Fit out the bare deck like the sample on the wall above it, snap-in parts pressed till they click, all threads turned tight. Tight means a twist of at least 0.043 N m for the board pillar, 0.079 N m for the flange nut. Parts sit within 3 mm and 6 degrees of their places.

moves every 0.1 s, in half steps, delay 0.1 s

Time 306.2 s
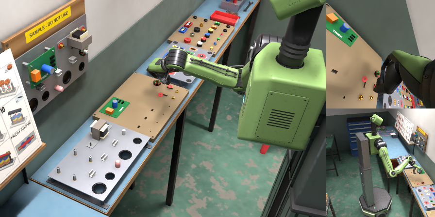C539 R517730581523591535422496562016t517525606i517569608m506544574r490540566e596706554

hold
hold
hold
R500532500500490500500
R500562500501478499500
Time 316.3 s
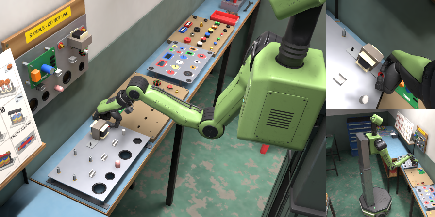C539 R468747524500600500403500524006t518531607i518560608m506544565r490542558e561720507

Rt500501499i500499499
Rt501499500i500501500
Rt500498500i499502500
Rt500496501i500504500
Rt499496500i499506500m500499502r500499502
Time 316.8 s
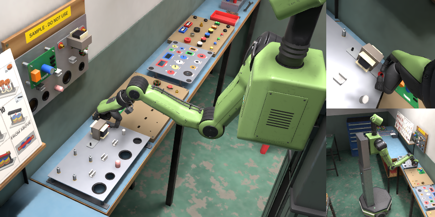C539 R468747524500600500403500524008t518530607i518561608m506544565r490542558e561720507

Rt500498500m500499505r500499505
Rm500499506r500499505
Rm500500506r500499505
Rm500500504
Rt500500499m500500503r500499503
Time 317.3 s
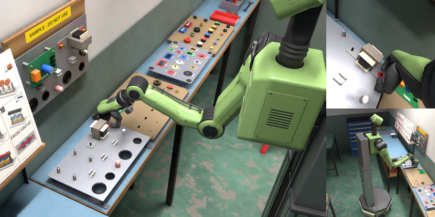C539 R468747524500600500403500524013t518527607i517567608m506543571r490541563e561720507

Rm500500502r500500502
R501496501
R507478507500504500500
R517464520499512499500
R540476551494530497500
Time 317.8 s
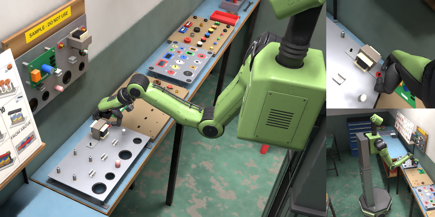C539 R469744526500600500404500526013t518527606i517567608m506543574r490540566e561720508

R565494579493546496500
R581504594494556494500
R583506599494558494500
R583506599497560494500
R585504599501560496500
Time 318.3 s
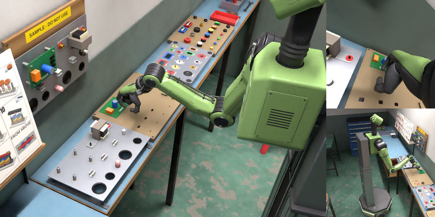C539 R489743548502600493426506567013t518527606i517567608m506543574r490540566e573720524

R585504599503560497500
R584504597506560497500
R581504594507560499500
R574504587508556500500
R558502569508544500500
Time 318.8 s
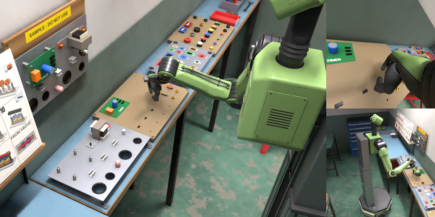C539 R511745573500600496474504596013t518527606i517567608m506543574r490540566e589714543

R543500548506532500500
R523500525503516500500
R509500508501504499500
R501498501
R500498500500500500500
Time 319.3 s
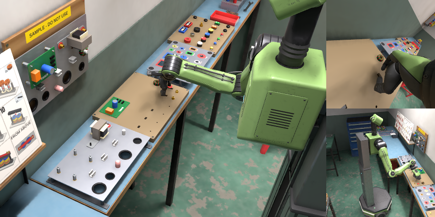C539 R519745582500600500493500600013t518527606i517567608m506543574r490540566e594710550

hold
B500500498
B500500488
B500500472
B500500459
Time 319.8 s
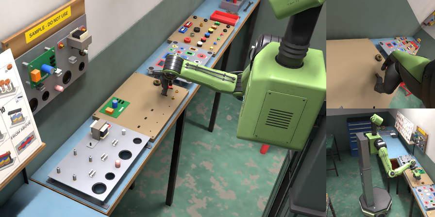C539 R522745584500600500496500600013t518527606i517567608m506543574r490540566e595710550

B500500456
B500500466
B500500485
hold
hold
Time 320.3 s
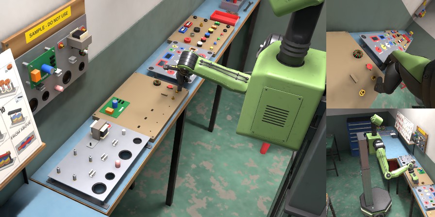C539 R537745592500600500507500600013t518527606i517567608m506543574r490540566e607710550

hold
hold
hold
hold
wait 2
R496516496500490500500
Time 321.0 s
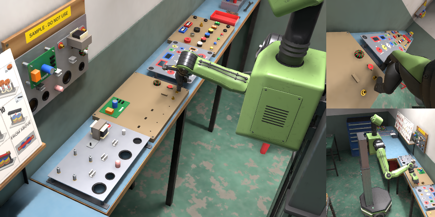C539 R537745592500600500507500600013t518527606i517567608m506543574r490540566e607710550

R493534493500480500500
R496536493500480500500
R499528496500486500500
R499516499
R500506500500498500500
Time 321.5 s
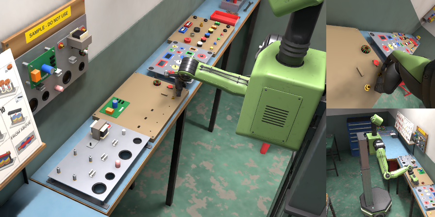C539 R536752591500600500493500600013t518527606i517567608m506543574r490540566e609711547

hold
hold
Rt500504500i501496500
Rt500505500i501495500
Ri501495500
Ri500495500
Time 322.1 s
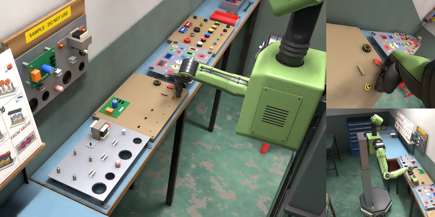C539 R536753591500600500492500600009t518530606i518564608m506543574r490540566e610711547

Ri500495500
Rt500501500i500495500
Rt500502500i501495500
Rt500504500i501495500
Rt500502500i501497500
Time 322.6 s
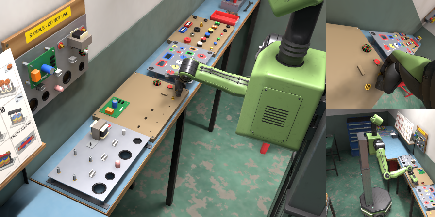C539 R536753591500600500492500600003t518533606i518557608m506543574r490540566e610711547

Rt500501499i500498498r500500499
Rt500502498i500497497m500500497r500500497
Rt500504498i500496497
Rm500500497r500500497
Rt500503499m500500497r500500497
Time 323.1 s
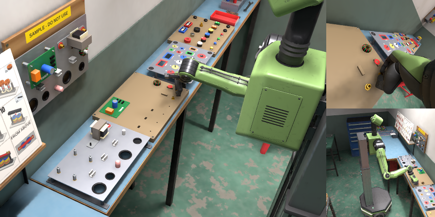C539 R536752591500600500492500600002t518534606i518557608m506543572r490540564e610711547

hold
R499498499
R499488499500504500500m500501498r500501499
R496478496500506500500
R476478479497494500500
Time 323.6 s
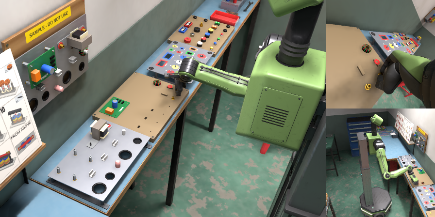C539 R536751591500600500494500600002t518534607i518557608m506544569r490541561e609711547

R455484458494478500500
R435488435493462501500
R419490420493450501500
R412492413493446501500
R410492411494448503500
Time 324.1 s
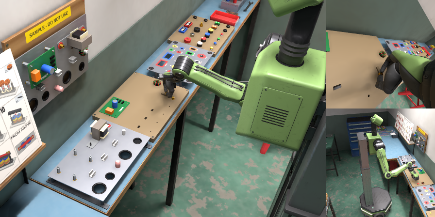C539 R522747577501600495469505595002t518534607i518557608m506544567r490541560e600716540

R410492409494448503500
R412492410497448503500
R412492410499448504500
R410492409501446504500
R410494409503446503500
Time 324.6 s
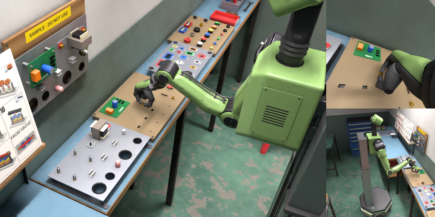C539 R498745554502600491427507568002t518534607i518557608m506544567r490541560e581721523

R412494410504448504500
R416492411506448506500
R423492418509452506500
R440492435507462504500
R460496455506474503500
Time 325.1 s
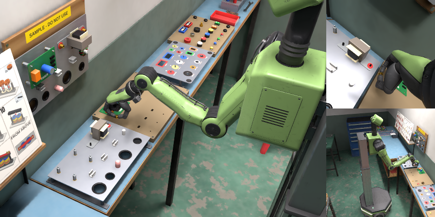C539 R474743531501600498403502525002t518534607i518557608m506544567r490541560e563718506

R479498476503486503500
hold
hold
hold
hold
hold
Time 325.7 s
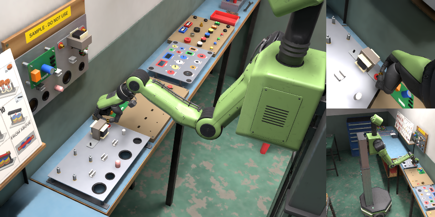C539 R468742525500600501401500513002t518534607i518557608m506544567r490541560e559716503

hold
R501506499501498499500
R501510499503496500500
R500512500503496500500
R500510500
R500510500
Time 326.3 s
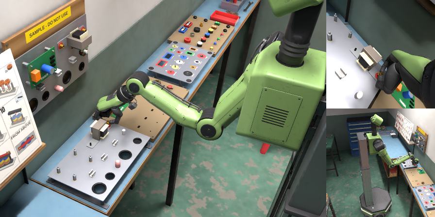C539 R468744525500600502401500511002t518534607i518557608m506544567r490541560e559717502

R500510500
hold
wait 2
R500502500
R500506500
R500506500
